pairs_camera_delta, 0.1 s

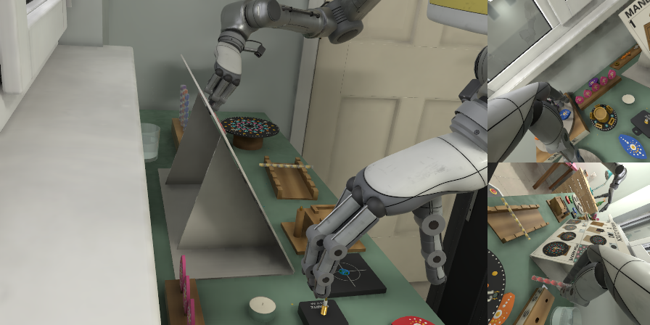R -76 -130 1155, -51 82 27, 21 42 -88, 0, tips 17 39 134, 18 59 135, 7 48 69, -11 46 60. L 128 103 476, -9 92 38, 98 2 18, 104, tips 9 10 133, 25 -112 135, 6 -113 135, -11 -113 131. Base. Camera 463, 9 -92 -38

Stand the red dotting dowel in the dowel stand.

R: position x=-49 y=-17 z=+17 rotation rx=-1.4 ry=-3.8 rz=+7.5 grip=+1 thumb thumb_x=+1 thumb_y=+11 thumb_z=-3 index index_x=+1 index_y=-11 index_z=-4 middle middle_x=+0 middle_y=+0 middle_z=+0 ring ring_x=+0 ring_y=-1 ring_z=+1 | L: position x=+0 y=+0 z=+0 | base forward=+0 left=+0 turn_left=+0.0
